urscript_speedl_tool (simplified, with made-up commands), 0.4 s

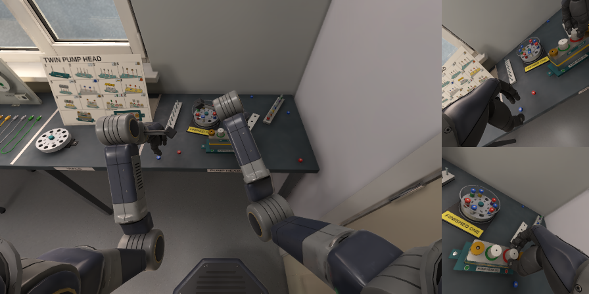R 44 525 493, 0 100 -1, 34 1 94, 18, tips 14 30 125, 24 63 126, 6 63 126, -10 40 62, -21 40 56. L -210 503 391, 0 100 -1, -1 -1 -100, 29, tips 15 -25 124, 24 -69 125, 6 -69 126, -10 -40 66, -22 -39 60. Base. Head 0 52. Camera 636, 0 79 61, 100 0 0

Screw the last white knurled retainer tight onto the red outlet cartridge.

right: speedl(in_tool([0.000, -0.001, -0.002, -0.02, 0.00, 0.80]), a=5)
right: rq_move(248)
right: set_thumb([0.000, 0.000, 0.000])
right: set_index([0.000, 0.000, 0.000])
right: set_middle([0.000, 0.000, 0.000])
right: set_ring([0.000, 0.002, -0.007])
right: set_little([-0.001, -0.001, -0.006])
left: speedl(in_tool([-0.001, 0.000, 0.000, 0.00, 0.00, 0.00]), a=5)
left: rq_move(177)
left: set_thumb([0.000, 0.000, 0.000])
left: set_index([0.000, 0.000, 0.000])
left: set_middle([0.000, 0.000, 0.000])
left: set_ring([0.000, 0.000, 0.000])
left: set_little([0.000, 0.000, 0.000])
set_base([0.000, 0.000, 0.000])
set_head([0.00, 0.00])
